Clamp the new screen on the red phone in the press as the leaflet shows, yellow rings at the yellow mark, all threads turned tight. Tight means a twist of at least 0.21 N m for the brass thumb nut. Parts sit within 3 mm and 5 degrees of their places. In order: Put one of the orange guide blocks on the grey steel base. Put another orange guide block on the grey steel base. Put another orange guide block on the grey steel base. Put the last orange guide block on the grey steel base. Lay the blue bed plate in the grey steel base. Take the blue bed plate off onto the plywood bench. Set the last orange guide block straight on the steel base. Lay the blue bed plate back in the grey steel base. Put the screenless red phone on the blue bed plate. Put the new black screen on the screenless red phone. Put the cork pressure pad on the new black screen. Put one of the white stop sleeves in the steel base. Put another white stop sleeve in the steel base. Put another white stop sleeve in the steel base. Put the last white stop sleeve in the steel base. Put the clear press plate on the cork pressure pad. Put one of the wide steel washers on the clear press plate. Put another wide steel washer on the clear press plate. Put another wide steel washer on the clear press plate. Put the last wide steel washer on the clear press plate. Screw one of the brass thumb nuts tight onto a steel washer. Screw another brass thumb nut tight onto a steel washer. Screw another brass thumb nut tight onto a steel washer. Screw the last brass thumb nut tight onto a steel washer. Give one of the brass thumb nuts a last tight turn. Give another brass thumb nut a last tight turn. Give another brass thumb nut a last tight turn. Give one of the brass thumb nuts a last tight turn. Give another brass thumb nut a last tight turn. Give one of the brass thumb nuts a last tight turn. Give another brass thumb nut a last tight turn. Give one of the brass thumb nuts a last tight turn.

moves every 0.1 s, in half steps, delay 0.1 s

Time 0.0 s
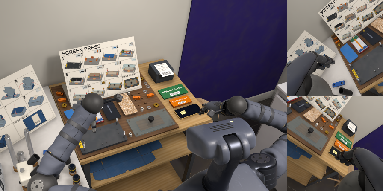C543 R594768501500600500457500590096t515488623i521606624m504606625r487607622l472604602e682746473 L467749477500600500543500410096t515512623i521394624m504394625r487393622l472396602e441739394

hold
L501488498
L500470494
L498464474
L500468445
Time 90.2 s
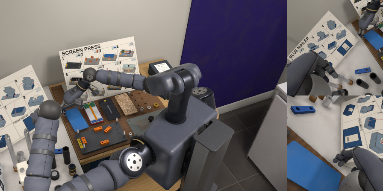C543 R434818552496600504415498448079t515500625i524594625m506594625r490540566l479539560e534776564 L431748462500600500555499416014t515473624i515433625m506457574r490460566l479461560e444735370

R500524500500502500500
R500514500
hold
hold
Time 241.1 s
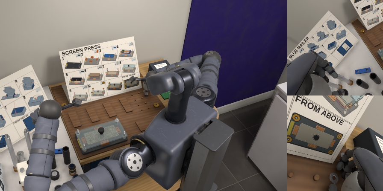C543 R528826607500600500494500600019t517523606i517571607m506544574r490540566l479539560e605747585 L431748462500600500555499416014t515473624i515433625m506457574r490460566l479461560e444734369

R500502500
Ri500499500
hold
Rt500504500i500496501
Rt500505500i500496501
Ri500496500
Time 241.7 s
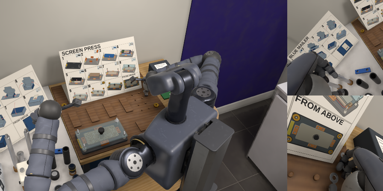C543 R528826607500600500494500600015t517526606i517568608m506544574r490540566l479539560e605747585 L431748462500600500555499416014t515473624i515433625m506457574r490460566l479461560e444734369

Ri501495500
Ri501495500
Rt500501500
Rt500502500i500496500
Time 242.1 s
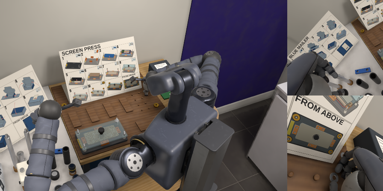C543 R528826607500600500493500600009t517529606i518563607m506544574r490540566l479539560e605747585 L431748462500600500555499416014t515473624i515433625m506457574r490460566l479461560e444734369

Rt500503500i500496500
Rt500504500i500496501
Rt501501499i500499499l500500499
Rt501503498i501497498m500500497r500500497l501501498
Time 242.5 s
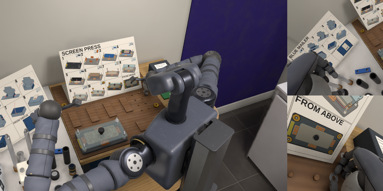C543 R528826607500600500493500600008t517530607i518561608m506544574r490540566l479539560e605747585 L431748462500600500555499416014t515473624i515433625m506457574r490460566l479461560e444734369

Rl501500497
Rt501504498i501495498m500500497r500500497l501500497
R500496500t500504498m500500497r500500497l500500497
R500490500m500500497r500500497
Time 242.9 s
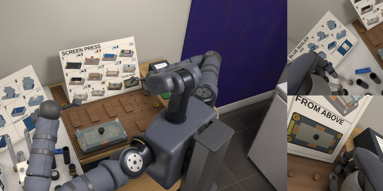C543 R529826607500600500493500600007t518530607i518562608m506544571r490540563l479539556e605747585 L431748462500600500555499416014t515473624i515433625m506457574r490460566l479461560e444734369

R500478500m500500497r500500497l500500498
R497466498500498500500m500500497r500500497l500501498
R482460481500492500500
R463462458500486500500m500500497r499501498l500501498e478486507
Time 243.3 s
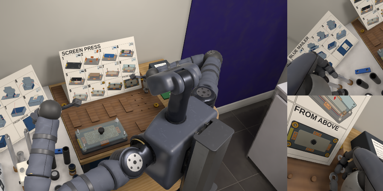C543 R527820605500600500491500600007t518530607i518562608m506544567r491540559l479540554e606745585 L431748462500600500555499416014t515473624i515433625m506457574r490460566l479461560e444734369

R445470439500482500500e458486513
R434480427500478500500e441492513
R428490421500478500500m500501499r500502499l500501499e431496514
R428492421500478500500e423498511
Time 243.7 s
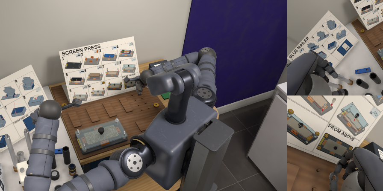C543 R513815591500600500476500597008t518530607i518562608m506544565r490541558l478541552e594743588 L431748462500600500555499416014t515473624i515433625m506457574r490460566l479461560e444734370

R428494421500478500500e418500508
R428494421500476500500e417500502
R428494421500476500500e415500498
R428492421500478500500e412502494
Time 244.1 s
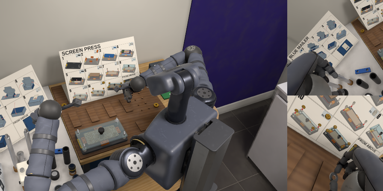C543 R498814573500600501460500591008t518530607i518562608m506545564r490542557l478541552e576743588 L431748462500600500555499416014t515473624i515433625m506457574r490460566l479461560e444734370

R428494421497478501500e412500487
R428494421497478501500e415500484
R430492422500476500500e415500477
R430492422502476501500e415502472
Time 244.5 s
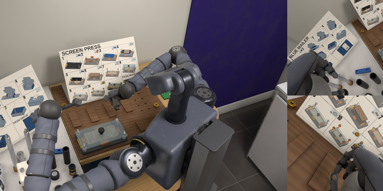C543 R483813556501600500445500583008t518530607i518562608m506545564r490542557l478541552e557743585 L431748462500600500555499416014t515473624i515433625m506457574r490460566l479461560e444734370

R428492421499478502500e419502467
R429494419499478502500e419502463
R430494422500478500500e422502458
R430492422500478500500e426500455
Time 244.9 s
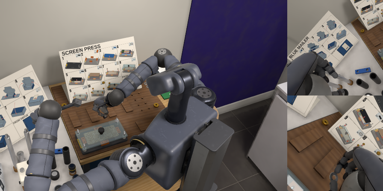C543 R467811539500600500432500573008t518530607i518562608m506545564r490542557l478541552e540743577 L431748462500600500555499416014t515473624i515433625m506457574r490460566l479461560e444734370

R428492421499476502500e431502449
R430492422499476502500e435502449
R439494430499480502500e445500453
R450494442499484502500e457502459
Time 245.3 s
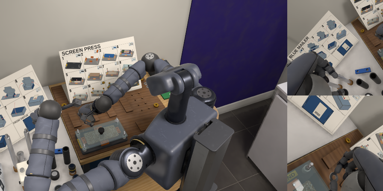C543 R452810522500600500421501561008t518530607i518562608m506545564r490542557l478541552e526743566 L431748462500600500555499416014t515473624i515433625m506457574r490460566l479461560e444734370

R463496458500488500500
R475498473500492500500
R487498487
hold
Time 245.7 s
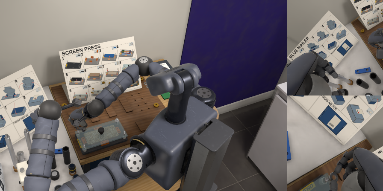C543 R446809516501600500417501556008t518530607i518562608m506545564r490542557l478541552e521744561 L431748462500600500555499416014t515473624i515433625m506457574r490460566l479461560e444734370

hold
hold
hold
R502502501494500506500
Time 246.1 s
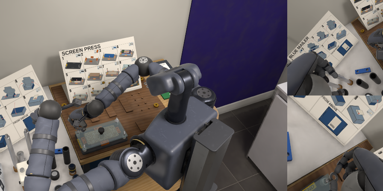C543 R446809516500600500417501556008t518530607i518562608m506545564r490542557l478541552e521744561 L431748462500600500555499416014t515473624i515433625m506457574r490460566l479461560e444734370

R502504501489500509500t499503498
R503508502486500510500
R503510502486500510500
R503508499489500505500
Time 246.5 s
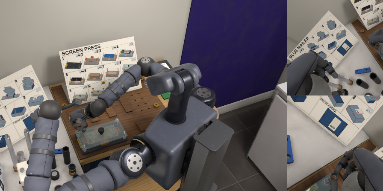C543 R446810516493599490417500556008t517531607i518562608m506545564r490542557l478541552e525747565 L431748462501600500555499416014t515473624i515433625m506457574r490460566l479461560e444734370

R500506500496500502500
hold
R501502503
R500502500
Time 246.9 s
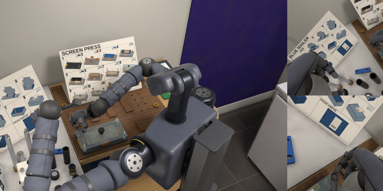C543 R446811516493599489417500556008t517531607i518562608m506545564r490542557l478541552e526748566 L431748462501600500555499416014t515473624i515433625m506457574r490460566l479461560e444734370

hold
hold
R504500498
R503500499
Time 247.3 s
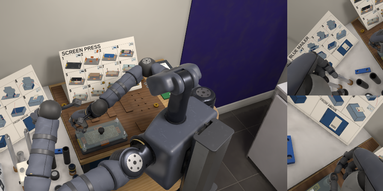C543 R446812515493599489417500556008t517531607i518562608m506545564r490542557l478541552e525749566 L431748462501600500555499416014t515473624i515433625m506457574r490460566l479461560e444734370

R503502502
R502502501
R500504500
hold
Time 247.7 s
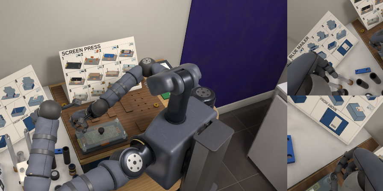C543 R447812515493599489417500556008t517531607i518562608m506545564r490542557l478541552e526749566 L431748462501600500555499416014t515473624i515433625m506457574r490460566l479461560e444734370

hold
hold
R500508500t500501500i501497499
R500516500t501500500i500499500
R500516500t500498500i500502500
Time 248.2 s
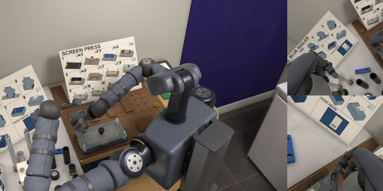C543 R447814515493599489417500556008t517531607i518562608m506545564r490542557l478541552e525750566 L431748462500600500555499416014t515473624i515433625m506457574r490460566l479461560e444734370

R500510500t500497501i499503500
Rt499495500i499506500
R500494500t499494500i499507500m500499505r500500502l501498503e497490498
R502480501m500499507r500497504l500499503
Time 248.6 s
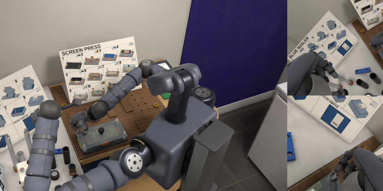C543 R446815515493599489417500556014t517527607i517566608m506545564r490542557l478541552e525750565 L431748462500600500555499416014t515473624i515433625m506457574r490460566l479461560e444734370

R506470506500502500500t500498499m500499507r500498506l501498504
R524480528500510500500m500500505r500500504l500499505
R546494553501520498500r500500504
R564502574502528497500m500500502e550494541
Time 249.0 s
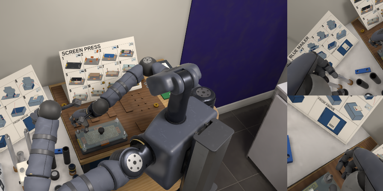C543 R450811519492599489420500560018t516523606i517570608m506544573r490541563l479539557e530748570 L431748462501600500555499416014t515473624i515433625m506457574r490460566l479461560e444734369

R571502584504530498500r500500502e558488543
R575502586504532498500r500500501l501500501e565492543
R575502586502532497500r500500501e570496542 Le497504505
R574502588502532497500e573494539
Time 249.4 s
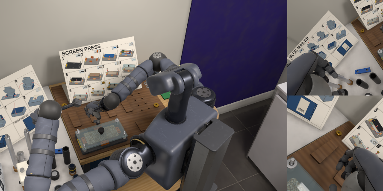C543 R465811537491599493436500577018t517524606i517570608m506543574r490540565l479539559e544746579 L431747462501600500555499416014t515473624i515433625m506457574r490460566l479461560e444734369

R575504589502532497500e575494536
R575500586502532497500e575492528 Le499500502
R575502586501532496500e574498523
R572500587501532496500e578496521
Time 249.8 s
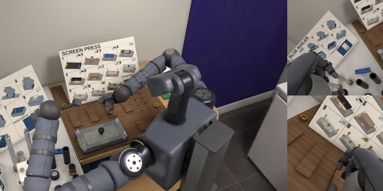C543 R481812556492600496455500590018t517524606i517570608m506543574r490540566l479539560e560745586 L431747463501600500555499416014t515473624i515433625m506457574r490460566l479461560e444735370

R575504586501532496500e574496516
R573502585502532497500e576494512 Le500502500
R573502585502532497500e578500509
R572500587501532496500e572492505
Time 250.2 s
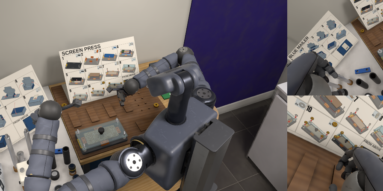C543 R497812575494600499478500598018t517524606i517570608m506543574r490540566l479539560e577745588 L431747462501600500555499416014t515473624i515433625m506457574r490460566l479461560e444735370

R574504588501532496500
R574502588501532496500
R575502586501532496500
R574502588501532496500e559494494
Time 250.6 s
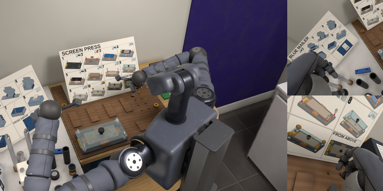C543 R513813594496600500502500600018t517524606i517570608m506543574r490540566l479539560e592745588 L431748462501600500555499416014t515473624i515433625m506457574r490460566l479461560e444735370

R571502584501532496500e546494492
R564504577499528497500e539498492
R556508567501524498500e529504493
R542512549501520498500e519502496
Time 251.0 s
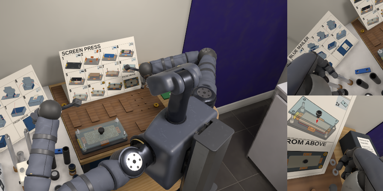C543 R528814612499600500524501597018t517524606i517570608m506543574r490540566l479539560e602744586 L431748462500600500555499416014t515473624i515433625m506457574r490460566l479461560e444735370

R527512532501514498500
R512508515
hold
hold
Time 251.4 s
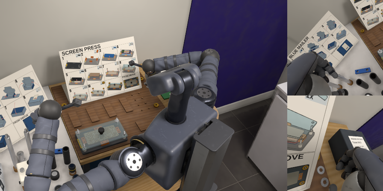C543 R533816618499600500532500595018t517524606i517570608m506543574r490540566l479539560e603744586 L431748462501600500555499416014t515473624i515433625m506457574r490460566l479461560e444735370

hold
R499536497498500499500
R499566497498502499500
R499554497
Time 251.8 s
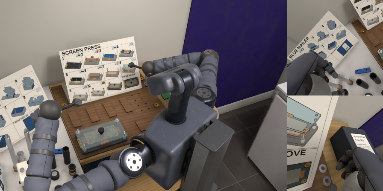C543 R533823617500600500532500595018t517524606i517570608m506543574r490540566l479539560e601747587 L431748462500600500555499416014t515473624i515433625m506457574r490460566l479461560e444735370

R500524500
R500508500
R501504498
hold
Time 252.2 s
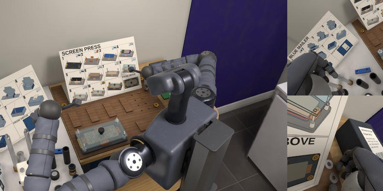C543 R533826617500600500533500595018t517524606i517570608m506543574r490540566l479539560e600748587 L431748462500600500555499416014t515473624i515433625m506457574r490460566l479461560e444735370

hold
Rt501504500i500496500
R500502500t501505500i500495500
hold
Ri500495500
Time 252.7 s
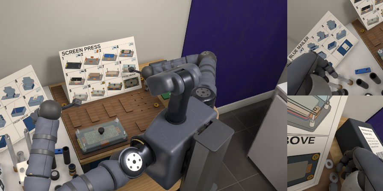C543 R533826617500600500533500594012t517528606i517566607m506543574r490540566l479539560e600748587 L431748462500600500555499416014t515473624i515433625m506457574r490460566l479461560e444735370

Ri500496500
Rt500501500i500496500
Rt500503500i501496500
Rt500504500i500496500
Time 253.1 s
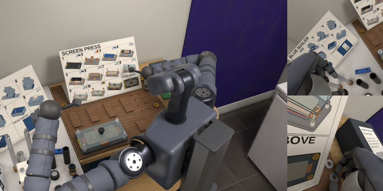C543 R533827617500600500533500595008t517529606i518562607m506543574r490540566l479539560e600748587 L431748462500600500555499416014t515473624i515433625m506457574r490460566l479461560e444735370

Rt500502500i500500501
Rt500501499i500498499m500500499r500500499l500500499
Rt501503498i501496498m500500497r500500497l500500497
R500496500
R500490500t500504498m500500497r500500497
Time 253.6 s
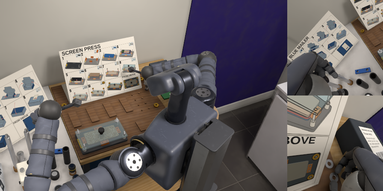C543 R533826617500600500533500595008t518530607i518562608m507544572r490540564l479539558e600748587 L431748462500600500555499416014t515473624i515433625m506457574r490460566l479461560e444735370

R500476500i501495498m500500497r500500497l501501497
R499464497501496498500m500500497
R488452482501488498500m500500497r500500497
R477448463500480500500m500500497r500501497l500501498e507476500
